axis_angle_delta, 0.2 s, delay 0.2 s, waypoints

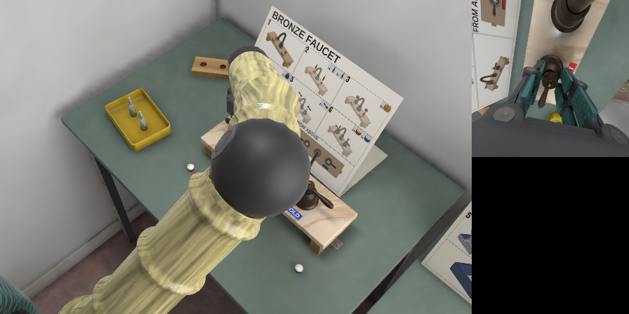R 705 -356 146, 3 2 -100, -87 49 -2, 29. Camera -13 -563 1129, 54 18 -82, 29 -96 -1

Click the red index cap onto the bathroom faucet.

position: 0.0 0.0 0.7; rotation: -0.79 0.62 -0.02 0.5; gripper: 3.8
